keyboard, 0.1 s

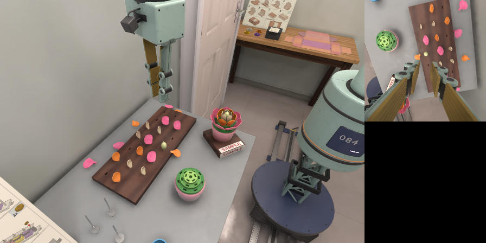R -57 340 491, 0 100 0, -67 0 75, 27. Camera 636, 2 68 73, 100 -3 0

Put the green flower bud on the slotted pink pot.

> f9
